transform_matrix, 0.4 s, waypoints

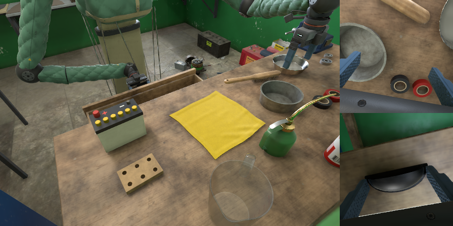R 354 -53 765, 99 0 -16, 0 100 0, 92. L 808 420 1021, 0 0 -100, 0 100 0, 110. Base. Camera 1150 -291 1396, -64 31 -70, 48 88 -5
right matrix: -0.163 0.002 0.987 0.354 -0.002 1.000 -0.002 -0.053 -0.987 -0.002 -0.163 0.765; gripper: 0.092
left matrix: -1.000 0.001 -0.003 0.808 0.001 1.000 -0.001 0.420 0.003 -0.001 -1.000 1.021; gripper: 0.110
base: 0.000 0.000 0.000

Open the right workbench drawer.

right matrix: -0.178 0.006 0.984 0.354 -0.003 1.000 -0.006 -0.053 -0.984 -0.004 -0.178 0.765; gripper: 0.110
left matrix: -1.000 0.001 -0.001 0.808 0.001 1.000 0.000 0.420 0.001 0.000 -1.000 1.021
base: 0.000 0.001 0.000
